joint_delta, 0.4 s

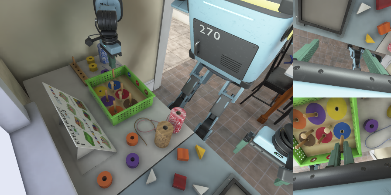R joints 91 72 -80 124 75 -82 59, 393 -335 838, 1 0 -100, -11 -99 0, 9. L joints 54 68 -34 132 73 -100 52, 358 332 867, 0 0 -100, 0 -100 0, 110. Torso joints 412. Base. Camera 726 223 1327, -48 -46 -75, -73 68 6

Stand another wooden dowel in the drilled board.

R477492490486475523499491 B500500500
